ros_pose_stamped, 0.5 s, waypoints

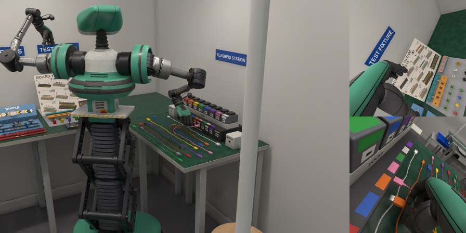R 326 -404 29, 3 -6 -100, -80 -61 1, 0, tips 18 39 106, 19 54 108, 6 44 71, -10 41 63, -22 39 58. L 371 467 510, 0 0 -100, -100 0 0, 96, tips 15 12 123, 21 -106 124, 4 -106 125, -13 -107 122, -28 -104 102. Base. Camera -1636 -569 763, 94 12 -32, 12 -99 0
right_pose: {position: {x: 0.3256, y: -0.4041, z: 0.0292}, orientation: {x: 0.896, y: -0.443, z: 0.025, w: 0.021}}
right_gripper: {position: 0.0000}
right_thumb: {thumb_x: 0.0178, thumb_y: 0.0387, thumb_z: 0.1059}
right_index: {index_x: 0.0192, index_y: 0.0539, index_z: 0.1076}
right_middle: {middle_x: 0.0063, middle_y: 0.0437, middle_z: 0.0710}
right_ring: {ring_x: -0.0097, ring_y: 0.0410, ring_z: 0.0633}
right_little: {little_x: -0.0215, little_y: 0.0392, little_z: 0.0578}
left_pose: {position: {x: 0.3705, y: 0.4669, z: 0.5099}, orientation: {x: 0.707, y: -0.707, z: -0.001, w: 0.001}}
left_gripper: {position: 0.0960}
left_thumb: {thumb_x: 0.0150, thumb_y: 0.0120, thumb_z: 0.1231}
left_index: {index_x: 0.0211, index_y: -0.1057, index_z: 0.1242}
left_middle: {middle_x: 0.0039, middle_y: -0.1062, middle_z: 0.1253}
left_ring: {ring_x: -0.0126, ring_y: -0.1069, ring_z: 0.1215}
left_little: {little_x: -0.0281, little_y: -0.1044, little_z: 0.1022}
base: {forward: 0.0000, left: 0.0000, turn_left: 0.000}

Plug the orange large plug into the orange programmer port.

right_pose: {position: {x: 0.3372, y: -0.4177, z: 0.0292}, orientation: {x: 0.881, y: -0.470, z: 0.009, w: 0.044}}
right_thumb: {thumb_x: 0.0183, thumb_y: 0.0413, thumb_z: 0.1044}
right_index: {index_x: 0.0196, index_y: 0.0516, index_z: 0.1059}
right_middle: {middle_x: 0.0063, middle_y: 0.0437, middle_z: 0.0709}
right_ring: {ring_x: -0.0097, ring_y: 0.0411, ring_z: 0.0631}
right_little: {little_x: -0.0213, little_y: 0.0392, little_z: 0.0577}
left_pose: {position: {x: 0.3706, y: 0.4668, z: 0.5098}, orientation: {x: 0.707, y: -0.707, z: 0.000, w: 0.000}}
base: {forward: 0.0001, left: 0.0000, turn_left: 0.000}
